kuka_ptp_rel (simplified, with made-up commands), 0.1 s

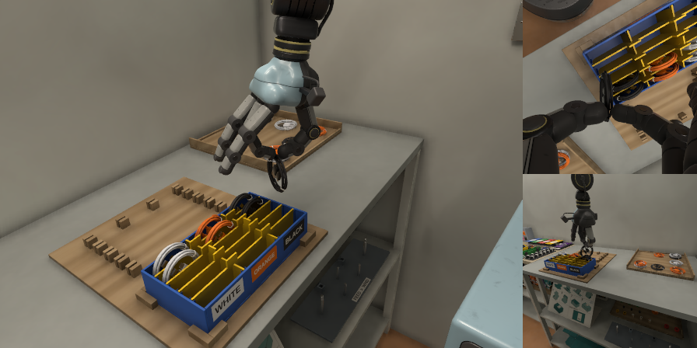R joints -42 22 -52 131 45 40 -109, 549 20 1032, 9 16 -98, 40 90 18, 4, tips 0 -15 158, 30 105 171, 0 12 160, -30 96 176. Torso joints 550. Base. Camera 136 476 1339, 62 -62 -49, -73 -68 -5

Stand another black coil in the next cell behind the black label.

PTP_REL {A1 -2.02, A2 -0.38, A3 -1.43, A4 0.54, A5 0.36, A6 -0.63, A7 4.35}
GRIP(0.0)
SET_index({index_x 0.0, index_y -2.3, index_z 0.3})
